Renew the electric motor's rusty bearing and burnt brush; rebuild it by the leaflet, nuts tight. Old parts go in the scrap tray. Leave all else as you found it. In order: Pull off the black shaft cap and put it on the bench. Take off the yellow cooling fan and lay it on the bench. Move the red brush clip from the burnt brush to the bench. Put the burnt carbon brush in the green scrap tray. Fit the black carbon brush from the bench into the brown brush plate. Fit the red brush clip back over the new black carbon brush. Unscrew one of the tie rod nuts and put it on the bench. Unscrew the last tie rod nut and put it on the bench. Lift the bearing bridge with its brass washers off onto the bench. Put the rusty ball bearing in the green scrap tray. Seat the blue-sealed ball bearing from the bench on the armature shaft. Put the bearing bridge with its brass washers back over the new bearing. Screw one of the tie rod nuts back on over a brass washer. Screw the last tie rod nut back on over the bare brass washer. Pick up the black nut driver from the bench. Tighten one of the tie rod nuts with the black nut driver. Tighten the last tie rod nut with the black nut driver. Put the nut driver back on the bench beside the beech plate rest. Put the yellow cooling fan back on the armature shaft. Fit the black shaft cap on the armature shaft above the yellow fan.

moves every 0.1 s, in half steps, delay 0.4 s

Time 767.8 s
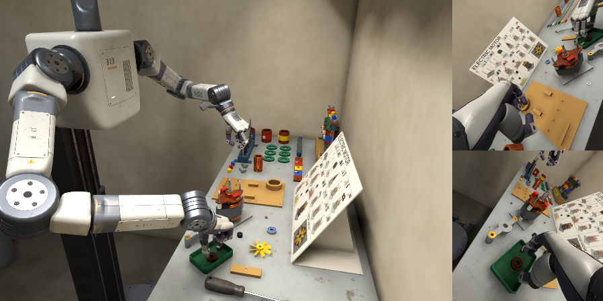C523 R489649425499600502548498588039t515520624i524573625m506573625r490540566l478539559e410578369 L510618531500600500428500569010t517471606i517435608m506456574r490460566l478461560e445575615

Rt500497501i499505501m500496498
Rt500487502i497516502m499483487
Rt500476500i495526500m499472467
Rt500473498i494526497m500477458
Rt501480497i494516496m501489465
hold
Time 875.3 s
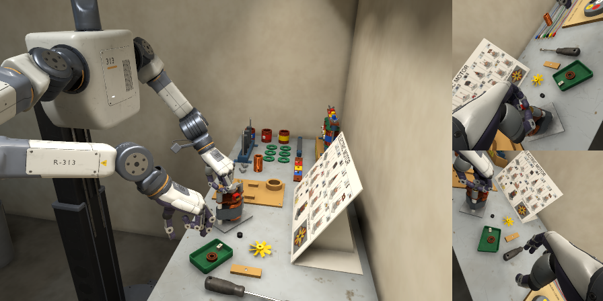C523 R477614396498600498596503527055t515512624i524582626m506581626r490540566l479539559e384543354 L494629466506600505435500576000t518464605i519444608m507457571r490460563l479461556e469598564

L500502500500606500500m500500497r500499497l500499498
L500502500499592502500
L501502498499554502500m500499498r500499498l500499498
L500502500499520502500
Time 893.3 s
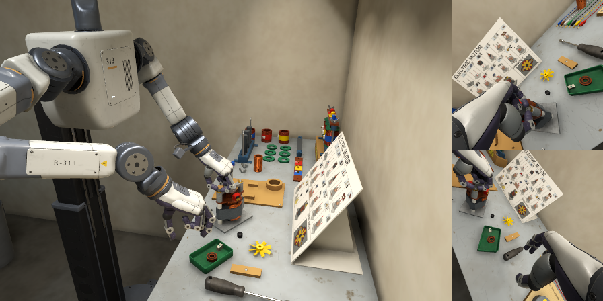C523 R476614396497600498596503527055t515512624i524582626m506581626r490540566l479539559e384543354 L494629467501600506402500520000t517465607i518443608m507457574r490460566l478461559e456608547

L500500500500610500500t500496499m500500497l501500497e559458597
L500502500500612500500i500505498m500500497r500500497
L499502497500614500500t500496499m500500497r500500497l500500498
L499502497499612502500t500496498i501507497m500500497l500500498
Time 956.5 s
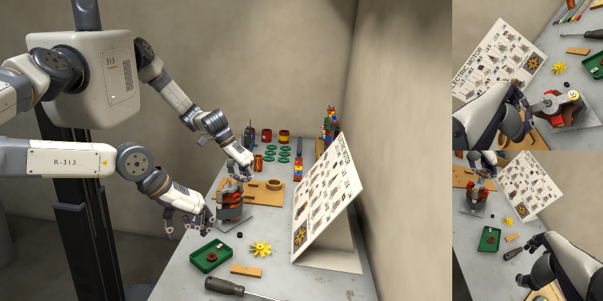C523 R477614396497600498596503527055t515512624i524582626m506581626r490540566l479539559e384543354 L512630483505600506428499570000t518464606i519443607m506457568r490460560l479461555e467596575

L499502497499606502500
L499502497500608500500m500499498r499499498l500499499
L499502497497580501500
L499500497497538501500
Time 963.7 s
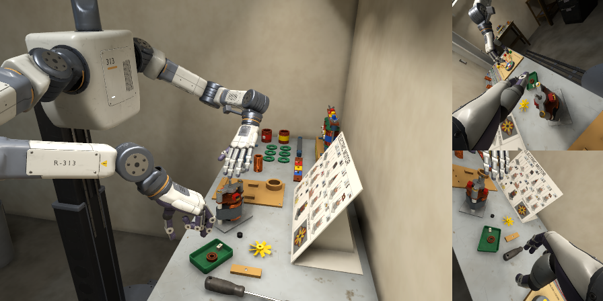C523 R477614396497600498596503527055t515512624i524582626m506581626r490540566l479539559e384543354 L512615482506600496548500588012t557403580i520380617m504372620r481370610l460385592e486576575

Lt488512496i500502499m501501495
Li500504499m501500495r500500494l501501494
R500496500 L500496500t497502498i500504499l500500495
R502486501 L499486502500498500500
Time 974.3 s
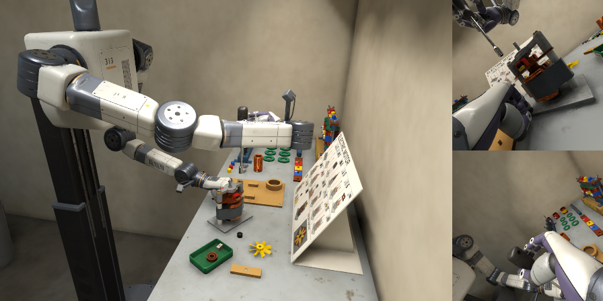C523 R513577484409513540541503591026t515524624i524564625m506565625r490543556l478541551e470561425 L506658491558577474429564531000t521456580i517451625m506456574r490459566l478461560e392612546

Li500502499
R505506498t502531489m500485493
R505512498t502529490i497485495m500486494
R504518495t502527491i497486495 Li500502499
R504518495t503526492i497487496m499487495 Li500501499
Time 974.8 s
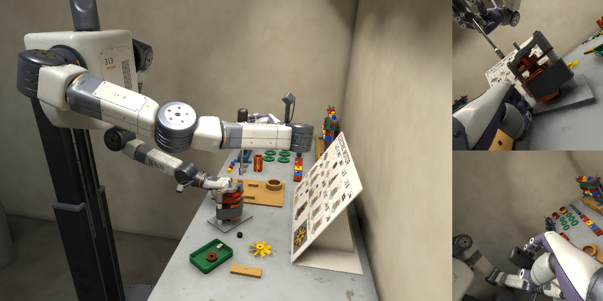C523 R513577484409514540541503591026t515524624i524564625m506565625r490543556l478541551e470561425 L506658491558577474429564531000t521456580i517451625m506456574r490459566l478461560e392612546

R505514498i498487496
Rt502525492m500488495
R507504498i499487496
Rt502524493 Li500500499
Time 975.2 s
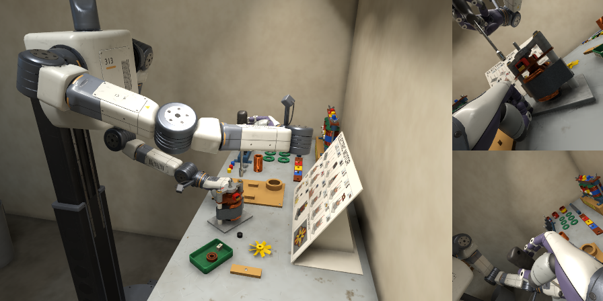C523 R513580483409514540541503591026t515523624i523564625m506565625r490543556l478541551e470562425 L506658491558577474429564531000t521456580i517451625m506456574r490459566l478461560e392612546

Ri498488496m499488496
Li500499500
Rm499489496
R507504498497500501500
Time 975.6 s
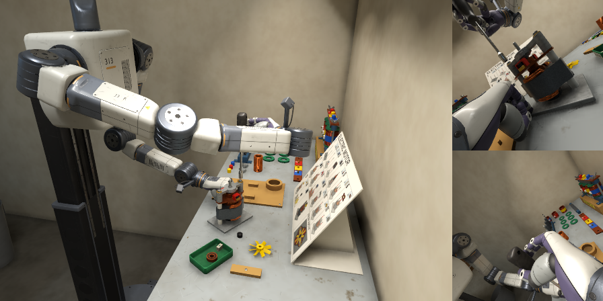C523 R513580483409514540541503591026t515523624i524564625m507565625r490543556l478541551e470562425 L506658491558577474429564531000t521456580i517451625m506456574r490459566l478461560e392612546

R507508498495500502500
R508510497 Li500499500
R507512498
R508510497500506500500
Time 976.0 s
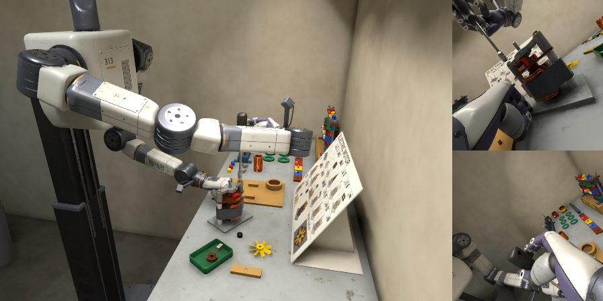C523 R513580483409514540541504591027t515523624i523564625m507565625r490543556l478541551e470562425 L506658491558577474429564531000t521456580i517450625m506456574r490459566l478461560e392612546

R510508495500518500500
R509504493500526500500 Li499499500
R503504497499530502500
R499506497499530502500e456530419 Li499498500
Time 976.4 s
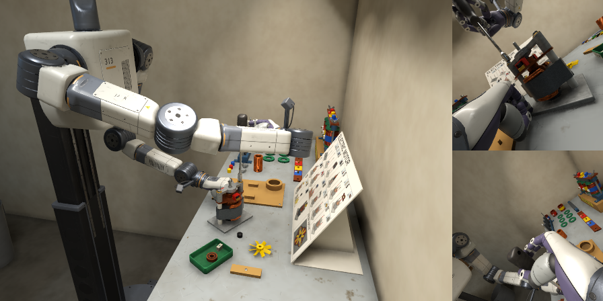C523 R513582483410514541542506591027t515523624i523564625m507565625r490543556l478541551e470563425 L506658491558577474429564531000t521456580i517450625m506456574r490459566l478461560e392612546

R497506497500530500500
R499506491500530500500
R501506487500532500500
R508506486499532502500
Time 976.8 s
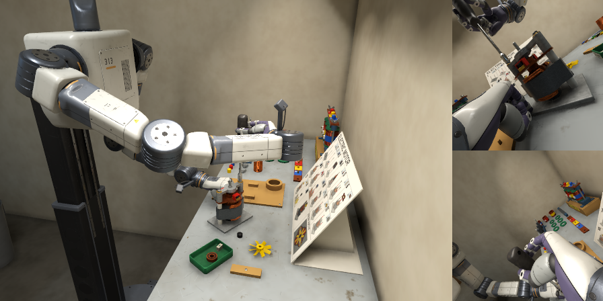C523 R513582483419514557559506581027t515523624i523564625m507565625r490543556l478541551e462569409 L506658491558577474429564531000t521456580i517450625m506456574r490459566l478461560e392612546

R512506492499530502500t503524493i499489497m499488495
R511506498497528501500
R507508503498530499500
R503508499498530499500
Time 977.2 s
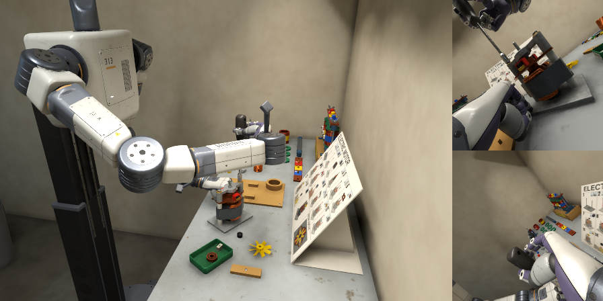C523 R512582482434515573575506566027t514523624i523564625m507565625r490543556l478541551e453574397 L506659491558577474429564531000t521456580i517449625m506456574r490459566l478461560e392612546

R500508496500530500500
R500508494499530502500
R502510494499530502500 Li500499500
R503510497499524502500
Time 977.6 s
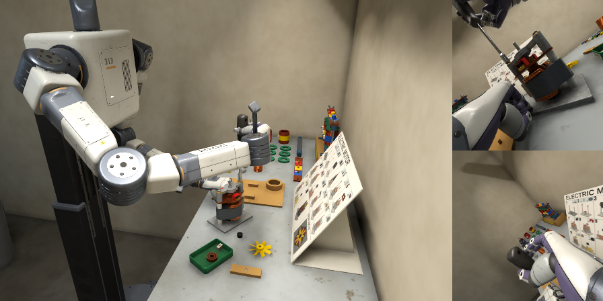C523 R513582483450516585587506550027t516523624i524564626m507565625r490543556l478541551e445577390 L506659491558577474429564531000t521456580i517449625m506456574r490459566l478461560e392612546

R505510498
hold
hold
R511510500497488501500e516494508 L504532500
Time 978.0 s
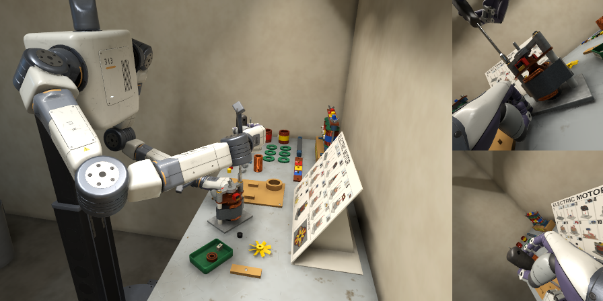C523 R512582483468516593595505532027t515523624i524564626m507565625r490543556l478541551e438578383 L506659491558577474429564531000t521456580i517449625m506456574r490459566l478461560e392612546

R512508502497480501500e528492517
R512504502497484501500
R511498500499492502500
R509492499 Li500500499
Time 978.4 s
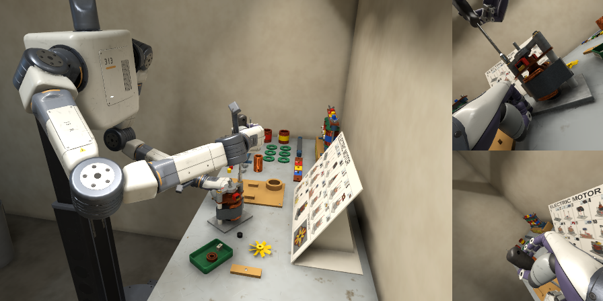C523 R512582483467516593594505532027t516523624i524564626m507565625r490543556l478541551e438577383 L506659491558577474429564531000t521456580i517449625m506456574r490459566l478461560e392612546

R509486499499496502500
R511490500499484502500 L504532501
R515498501501468503500
R518504503502454501500
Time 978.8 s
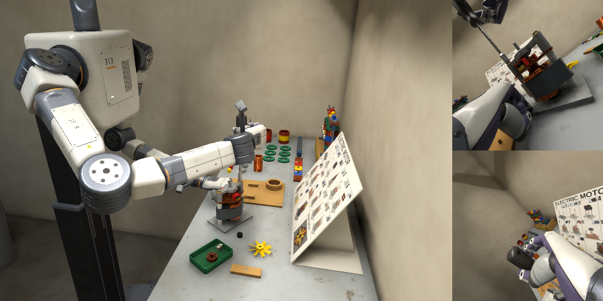C523 R513581483460517590592506539027t515523624i524564626m507565625r490543556l478541551e441576385 L506659491558577474429564531000t521456580i517449625m506456574r490459566l478461560e392612546

R518504505502444501500
R518504505501442503500
R515502506501446503500
R511504504502452501500
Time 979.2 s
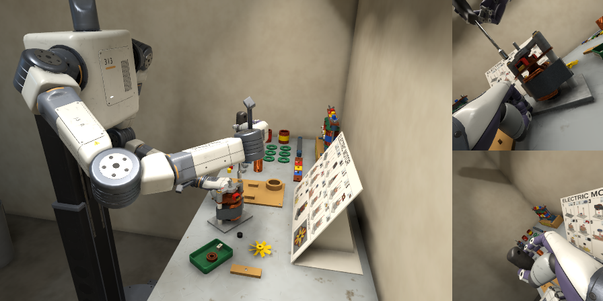C523 R513580483444516581583506556027t515523624i524564626m507565625r490543556l478541551e448575392 L506659491558577474430564531000t521456580i517449625m506456574r490459566l478461560e392612546

R510504502502458501500
R511504500499468502500
R510502502499478502500
R507504498500488500500
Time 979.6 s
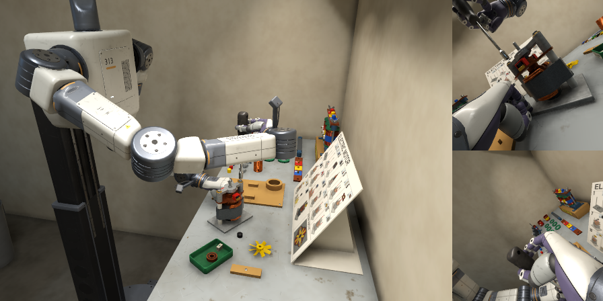C523 R514580483418515555556506583027t515523624i524564626m507565625r490543556l478541551e464568411 L506659491558577474429564531000t521456580i517449625m506456574r490459566l478461560e392612546

R505504498
hold
hold
R509504499
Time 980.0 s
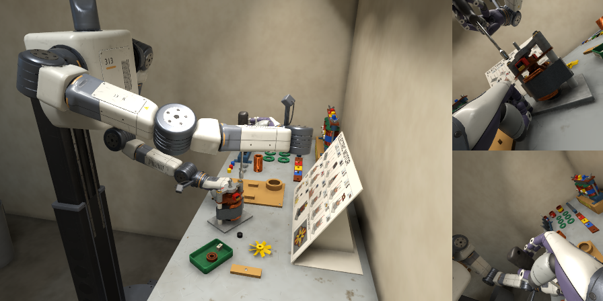C523 R514580483410515540541506591027t515523624i524564626m507565625r490543556l478541551e470561425 L506659491558577474429564531000t521456580i517449625m506456574r490459566l478461560e392612546

Rt504524493
hold
R506504500
R504506500504500501500
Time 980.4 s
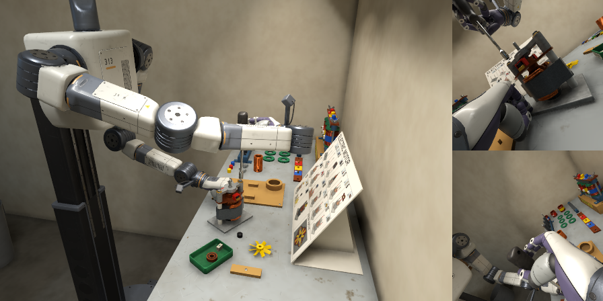C523 R514580483410515540541506591027t515523624i524564626m507565625r490543556l478541551e470561425 L506659491558577474430564531000t521456580i517449625m506456574r490459566l478461560e392612546

R504508500
hold
R506504500
hold
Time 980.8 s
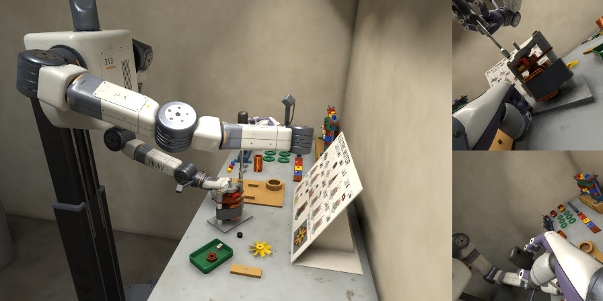C523 R513580483410515540541505591027t516523624i524564626m507564625r490543556l478541551e470561426 L506659491558577474430564531000t521456580i517449625m506456574r490459566l478461560e392612546

hold
hold
hold
R509504499504500500500t501524493
R509506499507500498500e503492508
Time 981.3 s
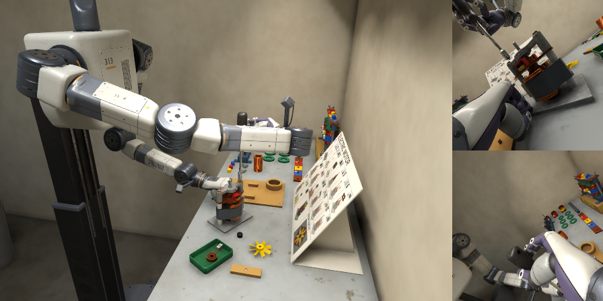C523 R513580483410514540541504591027t516523624i524564626m507564625r490543556l478541551e470562426 L506659491558577474430564531000t521456580i517449625m506456574r490459566l478461560e392612546

Re504492506
hold
hold
hold
hold
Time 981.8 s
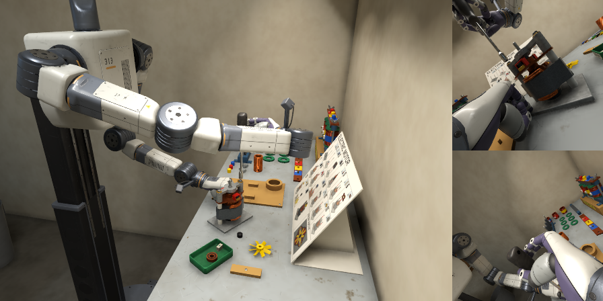C523 R513581483410514541541501591027t516523624i524564626m507564625r490543556l478541551e471561427 L506659491558577474429564531000t521456580i517449625m506456574r490459566l478461560e392612546

R504506500499500502500
R504508500497500501500
R505510498
R508510497
R510510497499510502500
